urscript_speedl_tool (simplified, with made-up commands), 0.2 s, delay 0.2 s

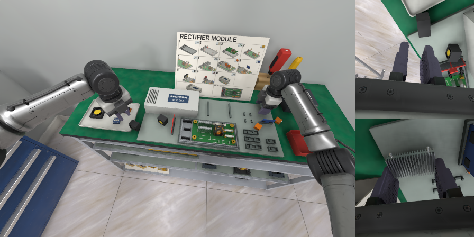R 415 539 422, 0 100 1, -14 1 -99, 57. L -213 434 308, 0 100 0, 71 0 71, 21. Camera 585, 0 84 55, 100 0 0

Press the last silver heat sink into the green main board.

right: speedl(in_tool([-0.100, 0.040, -0.045, 0.48, 0.16, -1.52]), a=5)
right: rq_move(127)
left: speedl(in_tool([0.000, 0.000, 0.000, 0.00, 0.00, 0.00]), a=5)
left: rq_move(197)
